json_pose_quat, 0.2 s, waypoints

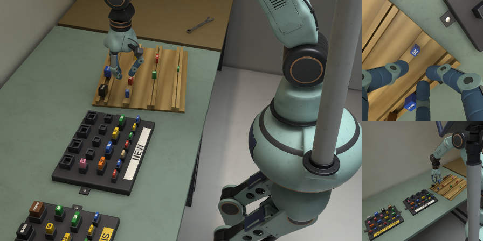R 479 -2 111, 0 1 -100, 94 33 1, 21, tips 0 -28 147, 12 7 147, -12 7 147. Base. Camera 150 1034 864, 10 -75 -65, -98 -19 7
{"arm": {"position": [0.479, -0.002, 0.111], "rotation": [0.004, -0.577, -0.817, -0.006], "gripper": 0.021, "thumb": [0.000, -0.028, 0.147], "index": [0.012, 0.007, 0.147], "middle": [-0.012, 0.007, 0.147]}, "base": [0.000, 0.000, 0.000]}

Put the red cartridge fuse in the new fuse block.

{"arm": {"position": [0.479, -0.041, 0.106], "rotation": [0.000, -0.701, -0.713, -0.002], "thumb": [0.000, -0.028, 0.146], "middle": [-0.012, 0.006, 0.147]}}
